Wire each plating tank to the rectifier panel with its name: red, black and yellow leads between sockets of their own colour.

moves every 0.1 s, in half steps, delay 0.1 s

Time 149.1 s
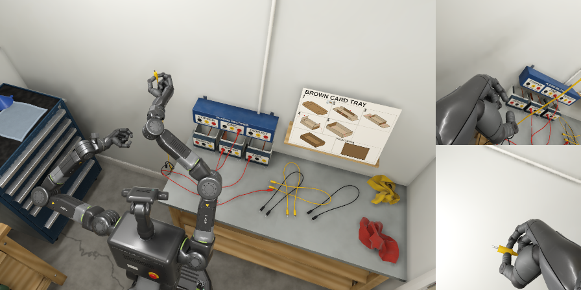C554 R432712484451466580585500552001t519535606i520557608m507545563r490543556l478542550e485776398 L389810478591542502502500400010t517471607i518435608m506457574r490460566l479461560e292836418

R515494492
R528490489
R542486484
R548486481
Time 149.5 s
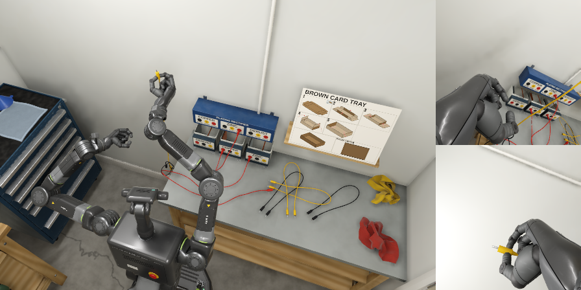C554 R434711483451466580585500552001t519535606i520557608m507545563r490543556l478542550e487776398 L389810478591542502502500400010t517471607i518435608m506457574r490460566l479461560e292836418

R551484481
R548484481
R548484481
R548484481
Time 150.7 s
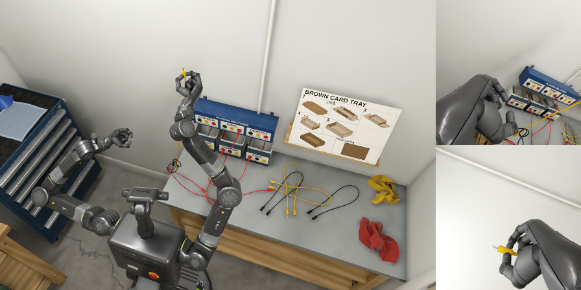C554 R461701474451466580585500552001t519535606i520557608m507545563r490543556l478542550e503776390 L389810478591542502502500400010t517471607i518435608m506457574r490460566l479461560e292836418

R545470484
R545470484
R542470484
R542468484
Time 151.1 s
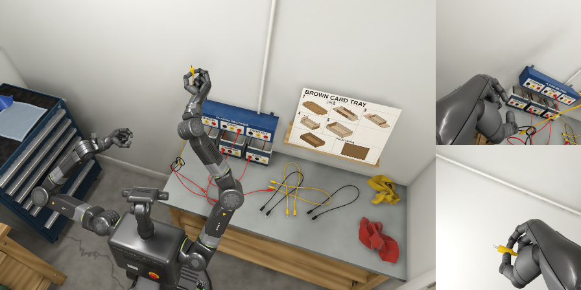C554 R469696471451466580585500552001t519535606i519557608m507545563r490543556l478542550e505776388 L389810478591542502502500400010t517471607i518435608m506457574r490460566l479461560e292836418

R542468484
R542468484
R542468484
R540468485
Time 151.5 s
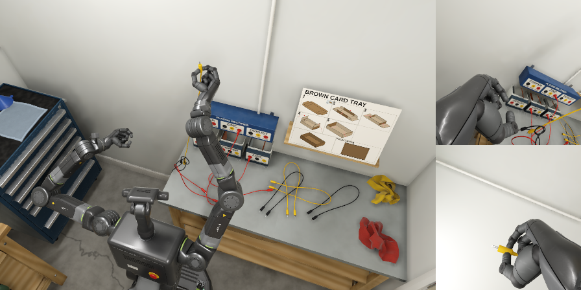C554 R477690469451466580585500552001t519535606i520557608m507545563r490543556l478542550e505774386 L389810478591542502502500400010t517471607i518435608m506457574r490460566l479461560e292836418

R536472486
R530476486
R520486490
hold
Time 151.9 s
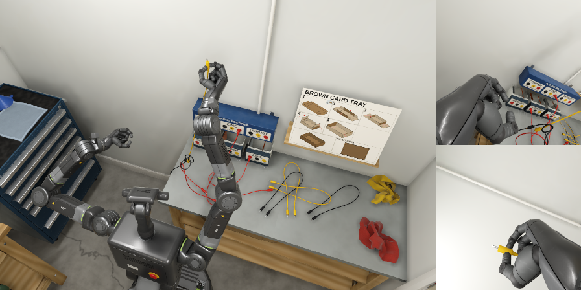C554 R483685466451466580585500552001t519535606i519557608m507545563r490543556l478542550e502773385 L389810478591542502502500400010t517471607i518435608m506457574r490460566l479461560e292836418

hold
hold
hold
R503498497
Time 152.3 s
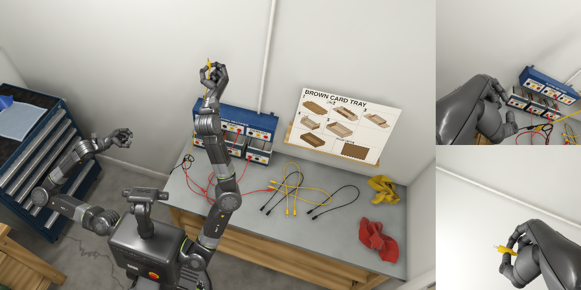C554 R484685466451466580585500552001t519535606i520557608m507545563r490543556l478542550e502772385 L389810478591542502502500400010t517471607i518435608m506457574r490460566l479461560e292836418

R504498499
hold
hold
hold
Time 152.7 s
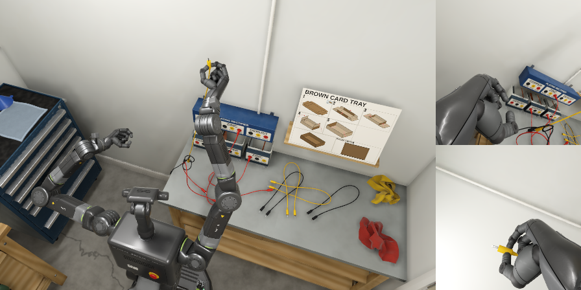C554 R484685466451466580585500552001t519535606i520557608m507545563r490543556l478542550e502772385 L389810478591542502502500400010t517471607i518435608m506457574r490460566l479461560e292836418

hold
hold
hold
hold
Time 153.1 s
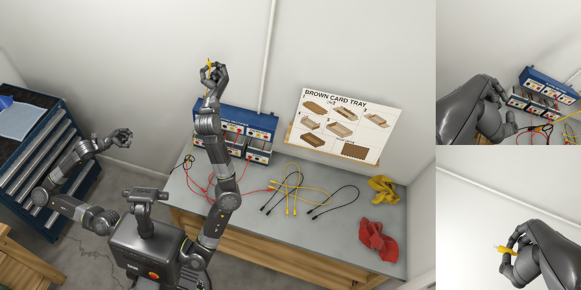C554 R484685467451466580585500552001t519535606i519557608m507545563r490543556l478542550e502772385 L389810478591542502502500400010t517471607i518435608m506457574r490460566l479461560e292836418

hold
hold
hold
R504498496
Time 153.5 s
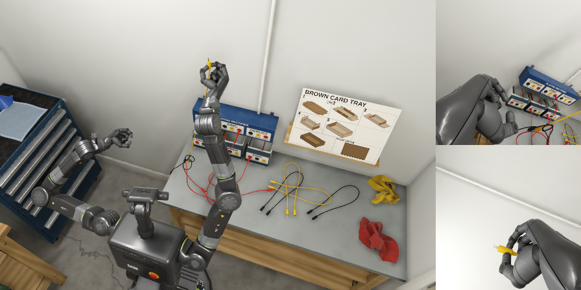C554 R484685467451466580585500552001t519535606i520557608m507545563r490543556l478542550e502772385 L389810478591542502502500400010t517471607i518435608m506457574r490460566l479461560e292836418

R510494493503500503500
R519488491507500505500
R525484491511500506500
R529482490512500508500
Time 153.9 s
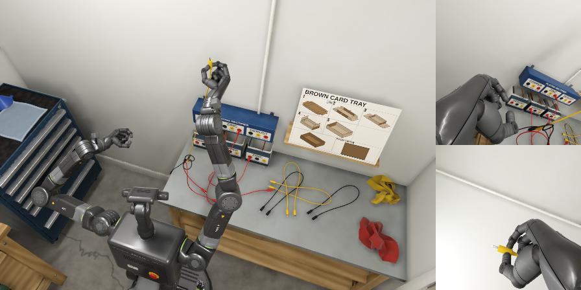C554 R486683466452462579585500552001t519535606i520557608m507545563r490543556l478542550e503773385 L389810478591542502502500400010t517471607i518435608m506457574r490460566l479461560e292836418

R529482490512500508500
R528482489512500508500
R528482489511500506500
R528482489511500506500
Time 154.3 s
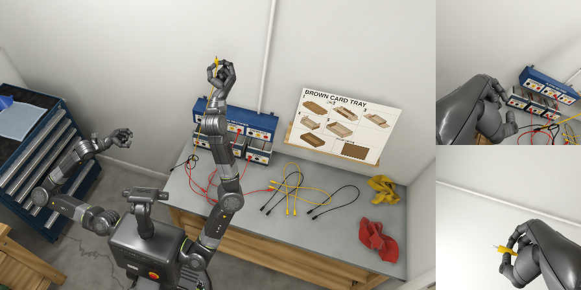C554 R491680464454454576585500552001t519535606i520557608m507545563r490543556l478542550e504773385 L389810478591542502502500400010t517471607i518435608m506457574r490460566l479461560e292836418

R528480489512500508500
R528482489512500508500
R528482489512500508500
R528482489512500508500
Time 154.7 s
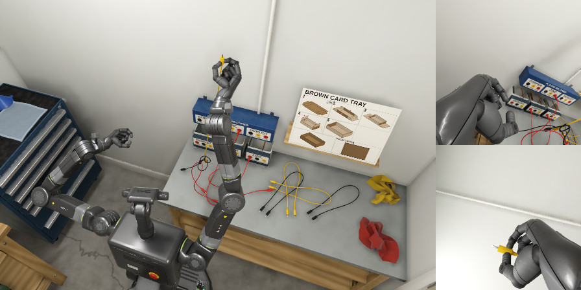C554 R496676463456446572585500552001t519535606i520557608m507545563r490543556l478542550e505774385 L389810478591542502502500400010t517471607i518435608m506457574r490460566l479461560e292836418

R528482489512500508500
R528482489511500506500
R528482489511500506500
R523484490510500508500
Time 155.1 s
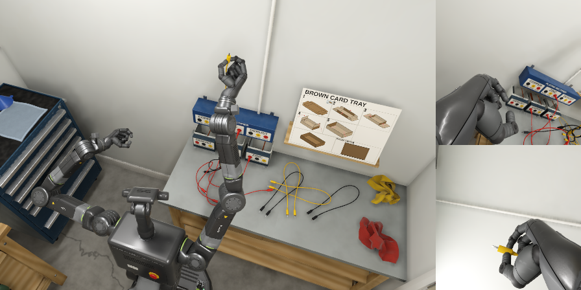C554 R501673461459439568585500552001t519535606i520557608m507545563r490543556l478542550e506774385 L389810478591542502502500400010t517471607i518435608m506457574r490460566l479461560e292836418

R515490492
hold
hold
hold
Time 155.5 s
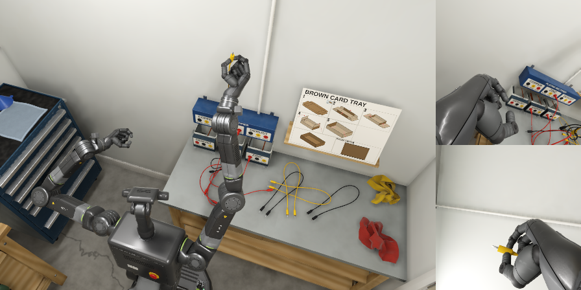C554 R503671460460436565585501552001t519535606i520557608m507545563r490543556l478542550e505774385 L389810478591542502502500400010t517471607i518435608m506457574r490460566l479461560e292836418

R504498496
hold
hold
hold
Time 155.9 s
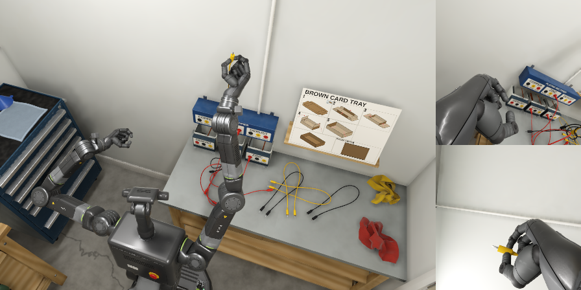C554 R503671460460436565585501552001t519535606i520557608m507545563r490543556l478542550e505774385 L389810478591542502502500400010t517471607i518435608m506457574r490460566l479461560e292836418

hold
hold
hold
hold
